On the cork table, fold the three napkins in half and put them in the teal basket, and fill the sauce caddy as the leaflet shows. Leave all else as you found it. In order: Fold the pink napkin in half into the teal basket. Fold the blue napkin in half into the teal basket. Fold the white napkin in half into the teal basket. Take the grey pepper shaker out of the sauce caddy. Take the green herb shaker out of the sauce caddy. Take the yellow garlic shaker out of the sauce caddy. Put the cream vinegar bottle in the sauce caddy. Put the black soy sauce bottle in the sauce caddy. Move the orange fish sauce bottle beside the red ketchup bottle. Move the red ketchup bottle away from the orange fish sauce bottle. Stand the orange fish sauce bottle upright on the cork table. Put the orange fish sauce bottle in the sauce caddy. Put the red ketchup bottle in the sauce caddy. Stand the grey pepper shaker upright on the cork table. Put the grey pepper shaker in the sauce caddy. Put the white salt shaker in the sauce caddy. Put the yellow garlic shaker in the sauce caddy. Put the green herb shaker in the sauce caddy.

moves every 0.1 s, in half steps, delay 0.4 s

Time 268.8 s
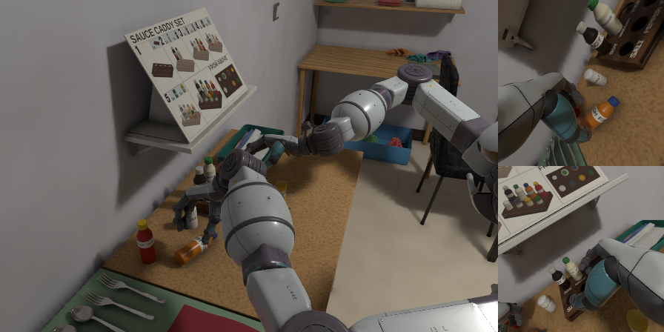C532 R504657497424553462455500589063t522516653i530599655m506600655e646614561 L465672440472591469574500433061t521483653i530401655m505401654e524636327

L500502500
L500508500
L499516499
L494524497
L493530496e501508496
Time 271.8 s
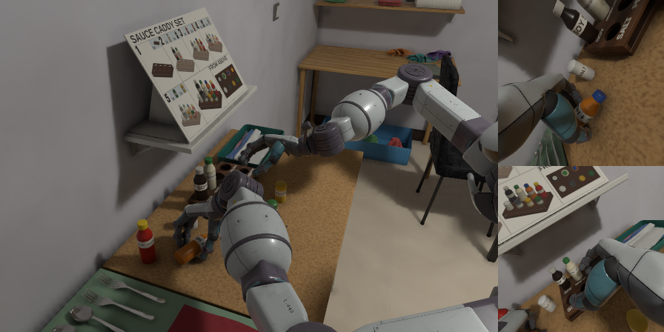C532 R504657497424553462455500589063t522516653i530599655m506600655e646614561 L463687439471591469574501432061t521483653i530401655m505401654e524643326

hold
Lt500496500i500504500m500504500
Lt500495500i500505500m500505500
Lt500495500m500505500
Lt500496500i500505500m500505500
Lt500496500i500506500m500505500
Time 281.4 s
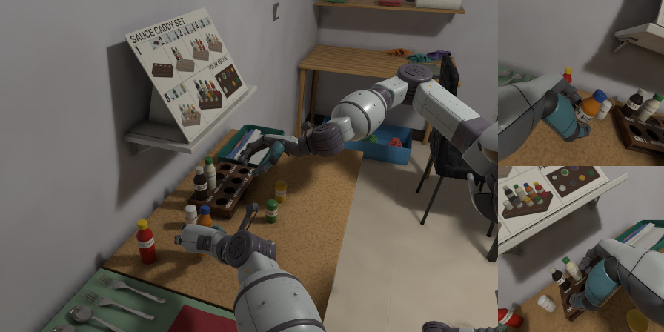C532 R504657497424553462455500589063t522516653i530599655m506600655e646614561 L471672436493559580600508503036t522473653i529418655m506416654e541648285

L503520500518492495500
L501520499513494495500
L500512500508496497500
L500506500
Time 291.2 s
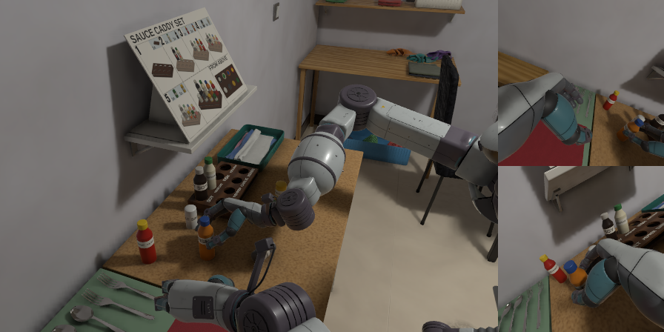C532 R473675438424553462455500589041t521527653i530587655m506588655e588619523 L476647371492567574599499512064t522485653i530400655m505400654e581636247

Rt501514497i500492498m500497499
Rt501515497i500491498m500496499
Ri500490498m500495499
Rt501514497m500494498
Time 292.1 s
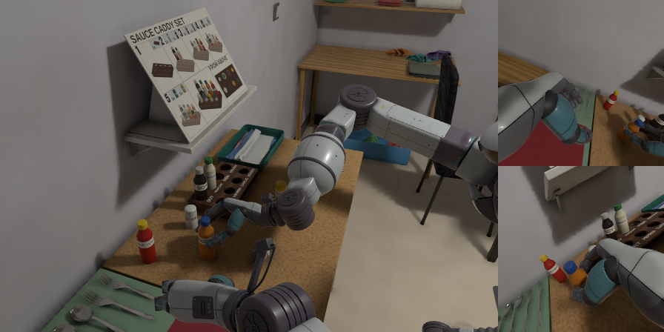C532 R473675438424553462455500589036t521529653i530584655m506586654e588619523 L476647371492567574599499512064t522485653i530400655m505400654e581636247

hold
R500498500
R500496500
R500492500
R500490500
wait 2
R501498501
hold
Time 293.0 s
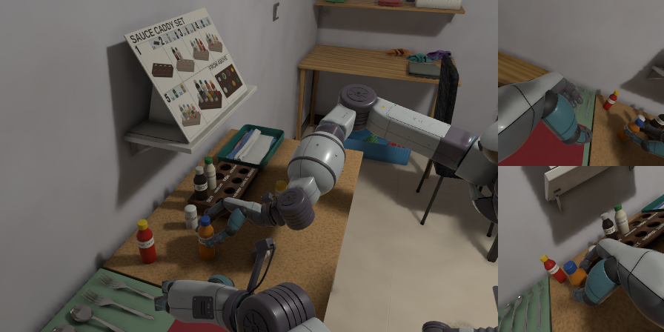C532 R473674438424553462455500589036t521529653i530584655m506586654e588619523 L476647371492567574599499512064t522485653i530400655m505400654e581636247

hold
hold
R501494501
R503488506
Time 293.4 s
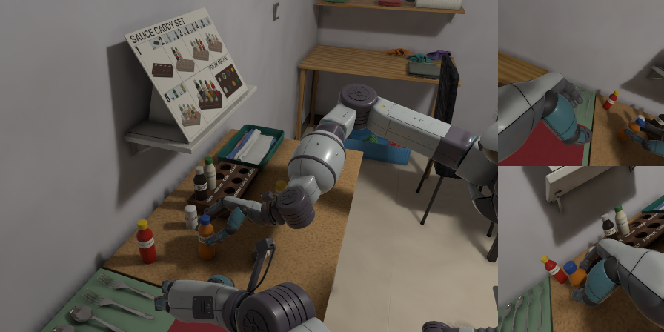C532 R473673438424553462455500589036t521529653i530584655m506586654e588619523 L476647371492567574599499512064t522485653i530400655m505400654e581636247

R505474513
R507464519
R511454526
R513452531e528468523
R513458536
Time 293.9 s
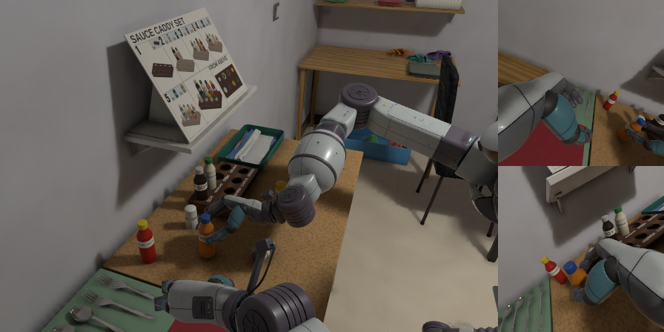C532 R474671439424553462455500589036t521529653i530584655m506586654e589617524 L476647371492567574599499512064t522485653i530400655m505400654e581636247

R514470545
R518484552
R517490559
R519494560e546494539
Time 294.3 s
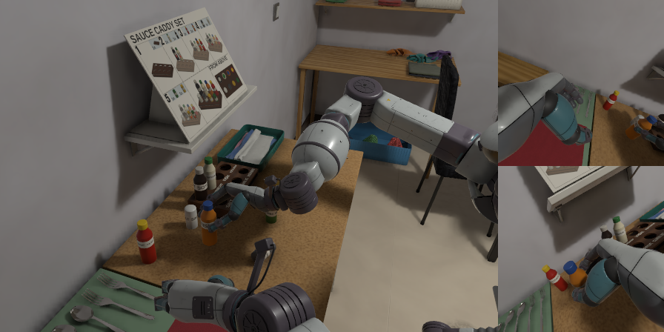C532 R476663444424553462455500589036t521529653i530584655m506586654e595612529 L476646371492566574599500512064t522485653i530400655m505400654e581636247

R520496558
R520496558
R519494560
R519496560
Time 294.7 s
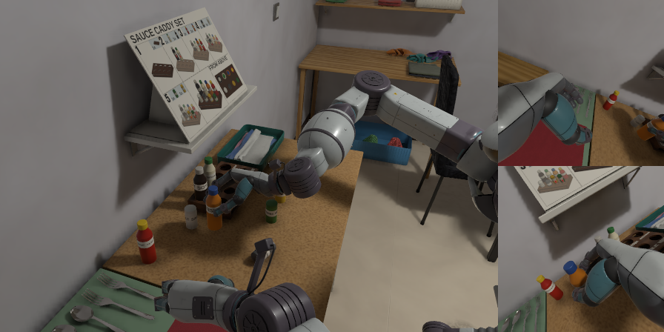C532 R480659456424553461455500589036t521529653i530584655m506586654e603611537 L476647371492567574599499512064t522485653i530400655m505400654e581636247

R519496560e550500534
R519498560501500499500e547498529
R517498559e548502530
R519502560500498497500e551504530
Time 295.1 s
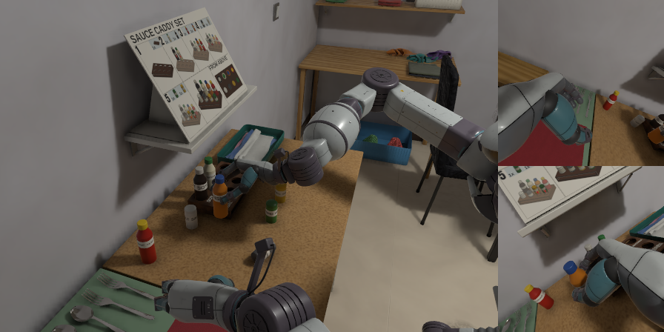C532 R483659467424553461455500589036t521529653i530584655m506586654e613612545 L476647371492566574599499512064t522485653i530400655m505400654e581636247

R517498561e554502530
R519500563e552508529
R519500560e549510526
R517498559501498501500e549506523
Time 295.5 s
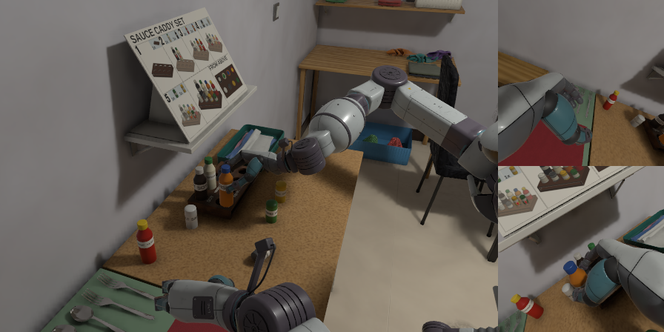C532 R487659479425553462454500589036t521529653i530584655m506586654e623612551 L476647371492567574599499512064t522485653i530400655m505400654e581636247

R517498559e552502523
R519500560t502515497m500495499
R519500560
R513500560
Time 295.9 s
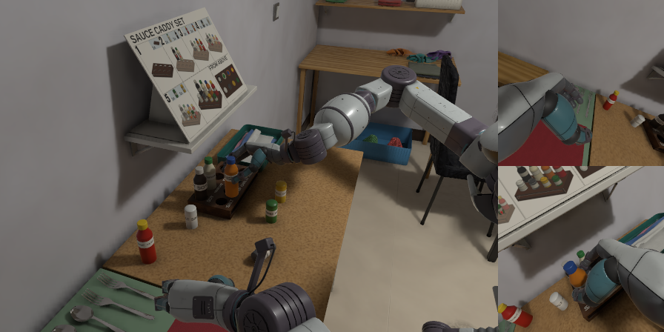C532 R491659493425553460453500588036t521529653i530584655m506586654e633614557 L476647371492567574599500512064t522485653i530400655m505400654e581636247

R507500561500498500500e537504512
R496500558
R486498557
R479502556
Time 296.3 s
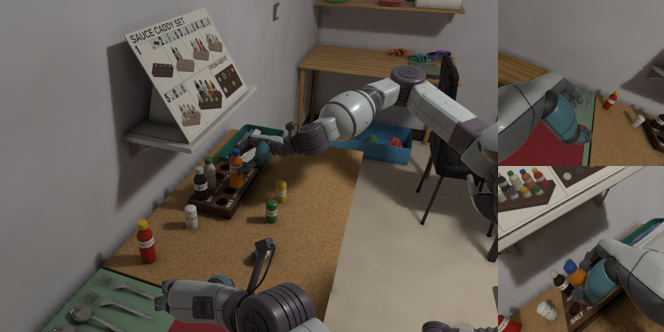C532 R494659503425553460453500588036t521529653i530584655m506586655e643616561 L476647371492567574599499512064t522485653i530400655m505400654e581636247

R474502555
R468502547e490496496
R463502534
R453500516
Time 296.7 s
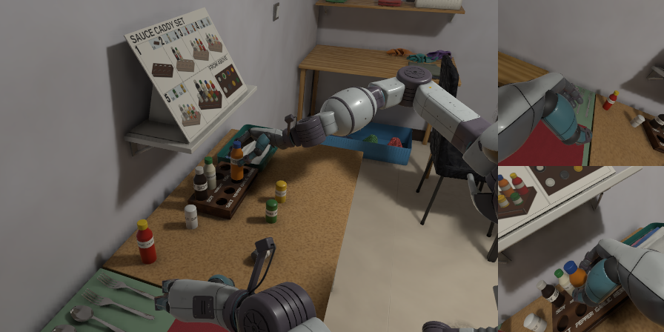C532 R493659515426553459452500588036t521529653i530584655m506586655e647616562 L476647371492567574599500512064t522485653i530400655m505400654e581636247

R446504503
R450510495
R462516495
R477514495500502500500e476504491
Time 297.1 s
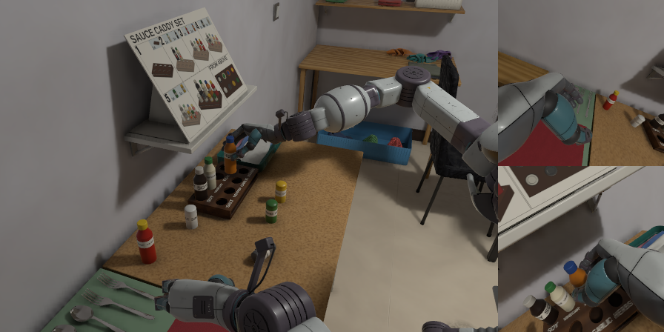C532 R484659524426553459452500588036t521529653i530584655m506586655e643616561 L476647371492567574599500512064t522485653i530400655m505400654e580636247

R490512496e484500494
R499508499
hold
hold
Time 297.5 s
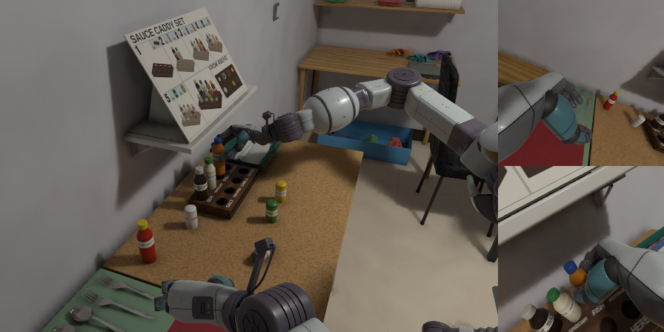C532 R476662523426553459452500588036t521529653i530584655m506586655e635617558 L476647371492567574599499512064t522485653i530400655m505400654e580636247

hold
hold
hold
R500498500499500499500
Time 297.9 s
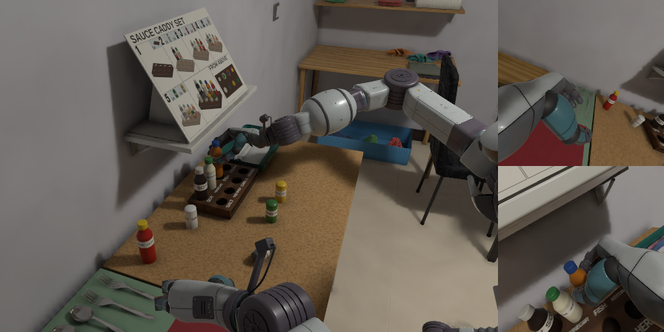C532 R476663523426553460452500588036t521529653i530584655m506586655e634617558 L476647371492567574599499512064t522485653i530400655m505400654e581636247

R500500500
hold
R501504499
R501506499
R501510501
R501508501
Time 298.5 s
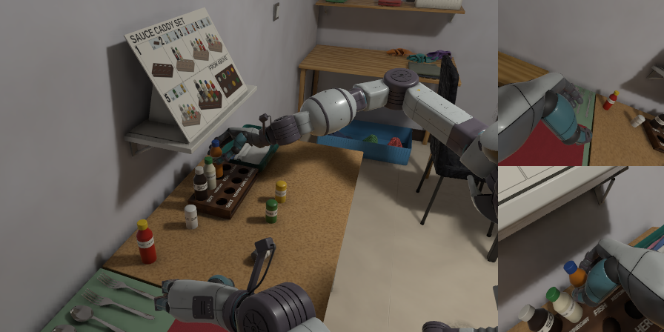C532 R476663523426553459452501588036t521529653i530584655m506586655e634617558 L476647371492567574599499512064t522485653i530400655m505400654e581636247

R500508500
R500508500
R500510500
R500510500
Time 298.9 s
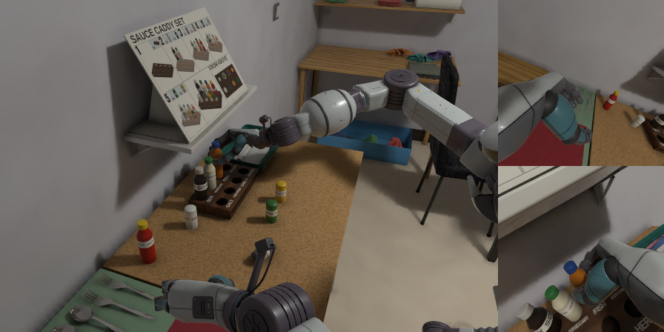C532 R476665523426554459452501588036t522529653i530584655m506586655e634618558 L476647371492567574599499512064t522485653i530400655m505400654e581636247

R500510500
R500510500
R500508500
R500508500
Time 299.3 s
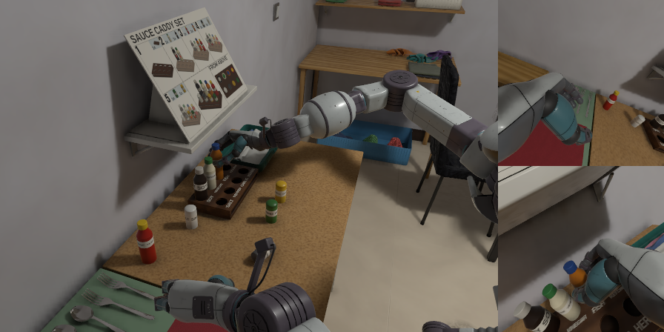C532 R476667523426554459452501588036t522529653i530584655m506586655e634619558 L476647371492567574599499512064t522485653i530400655m505400654e581636247

R500508500
R500510500
R500510500
R500510500
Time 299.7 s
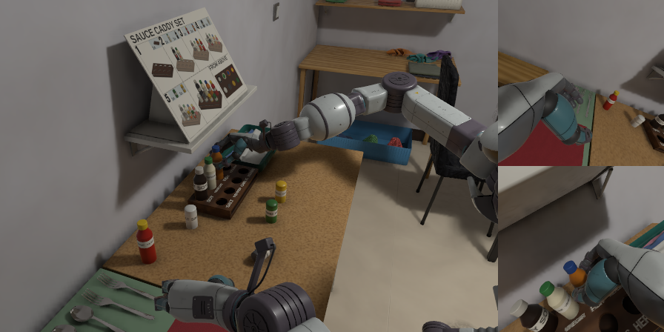C532 R476669523426554459452501588036t522529653i530584655m506586655e634620558 L476647371492567574599499512064t522485653i530400655m505400654e581636247

R500508500
R500510500
R500500500
hold
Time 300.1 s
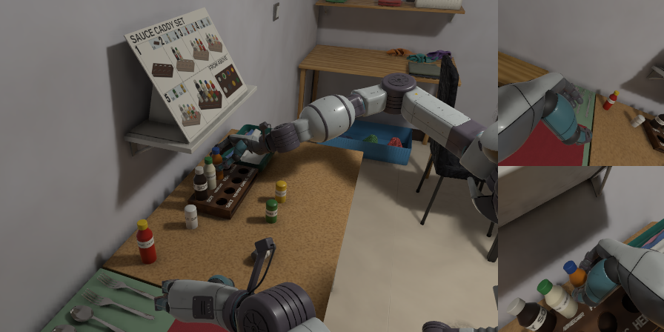C532 R476671523426553459452501588036t522529653i530584655m506586655e634622558 L476647371492567574599499512064t522485653i530400655m505400654e581636247

hold
hold
hold
hold
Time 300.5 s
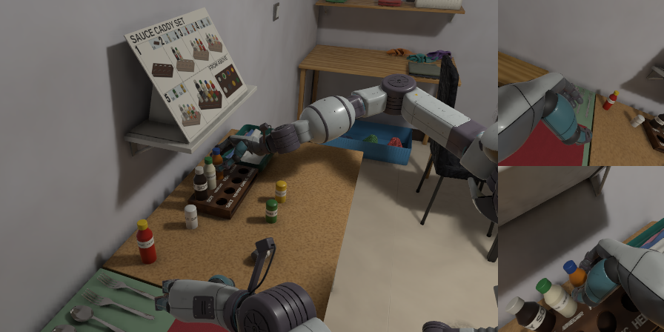C532 R476671523426553459452501588036t522529653i530584655m506586655e634622558 L476647371492567574599499512064t522485653i530400655m505400654e581636247

Rt501509499i499494499m500497499
Rt500502500i500498500m500499500
Rt500499500i500501500m500501500
hold
Ri500501500m500501500
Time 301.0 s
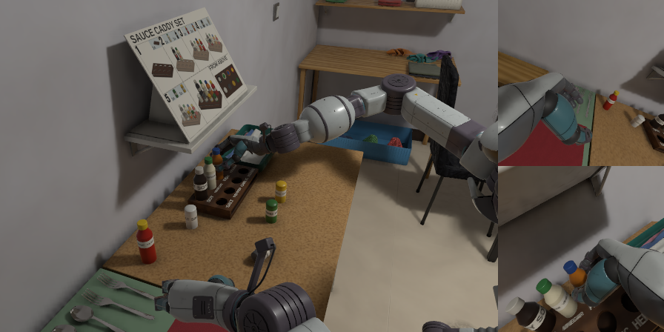C532 R476671523426553459452501588036t522529653i530584655m506586655e634622558 L476647371492567574599500512064t522485653i530400655m505400654e581636247

Rt500499500i500501500m500502500
Rt500497500i500504500m500504500
Rt500492500i500509500m500507500
Rt500490500i500511500m500509500
Rt500491500i500511500m500510500
Rt499495500
hold
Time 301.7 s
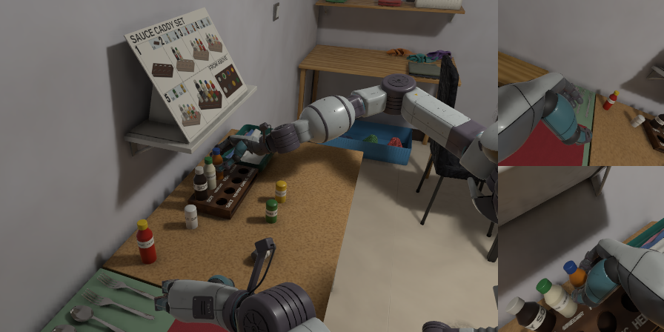C532 R476671523426554459452501588046t522524653i530589655m506591655e634622558 L476647371492567574599499512064t522485653i530400655m505400654e581636247

hold
hold
hold
hold
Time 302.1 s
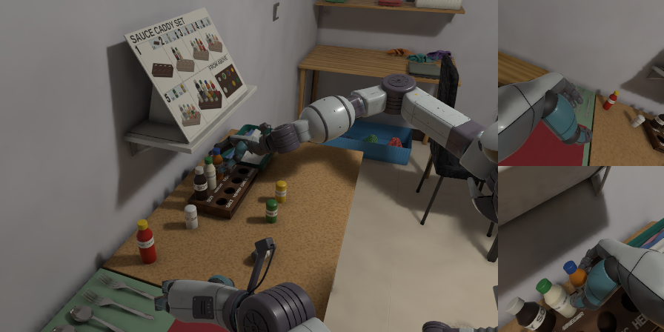C532 R476671523426553459452501588065t521515653i530600655m506601655e634622558 L476647371492567574599499512064t522485653i530400655m505400654e581636247

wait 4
R507498504
R518494510
R535490521
R551484524
R558478507500502500500
R558470480500504500500e543484512 Le499500501
R550466451500506500500
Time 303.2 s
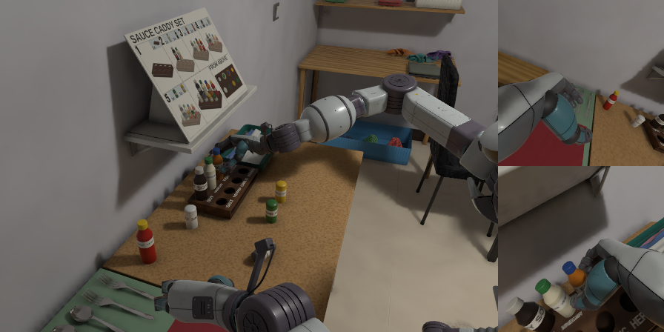C532 R479670525426554460453501588065t521515653i530600655m506601655e638622560 L476647371492566574599499512064t522485653i530400655m505400654e581636247

R542464433500508500500
R530470422500510500500
R519476417500510500500e468480487
R499488412500508500500e448476480
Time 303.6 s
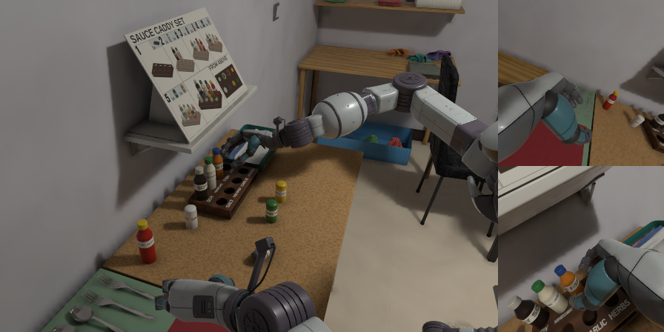C532 R490665524425553461455501589065t521515653i530600655m506601655e647620563 L476646371492567574599500512064t522485653i530400655m505400654e581636247

R486494409500506500500 Le500500500
R477500406501506499500
R473496408500506500500
R474504409500506500500
